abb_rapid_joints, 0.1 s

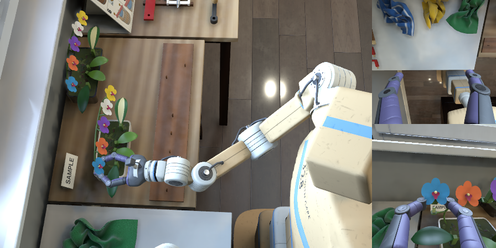R joints 35 -9 -36 71 42 -30 90, 660 -132 194, 97 -10 -21, -10 -99 2, 8, tips 0 -12 146, 0 13 146. L joints 141 7 -146 60 -85 64 -150, 453 281 389, 0 0 -100, 0 -100 0, 126, tips 0 75 146, 0 -74 147. Torso joints 497. Base. Camera 322 420 1664, 6 -43 -90, -100 -3 -5
T_ROB_R: MoveAbsJ [34.5,-8.7,-36.3,71.4,42.5,-30.1,89.5], vmax, fine, tool0;
T_ROB_R: g_MoveTo 8.4;
T_ROB_R: Set_thumb [0.0,-11.5,145.8];
T_ROB_R: Set_index [0.0,13.5,146.3];
T_ROB_L: MoveAbsJ [141.3,6.8,-145.5,59.9,-84.9,63.7,-150.2], vmax, fine, tool0;
T_ROB_L: g_MoveTo 126.1;
T_ROB_L: Set_thumb [0.0,74.5,146.0];
T_ROB_L: Set_index [0.0,-74.1,146.5];
Set_torso [496.8];
Set_base [0.0,0.0,0.0];

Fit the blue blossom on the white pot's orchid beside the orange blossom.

T_ROB_R: MoveAbsJ [34.3,-8.4,-36.3,71.7,42.4,-30.2,89.5], vmax, fine, tool0;
T_ROB_R: g_MoveTo 0.0;
T_ROB_R: Set_thumb [0.0,0.4,140.6];
T_ROB_R: Set_index [0.0,-3.6,138.9];
Set_base [0.1,-0.2,0.0];
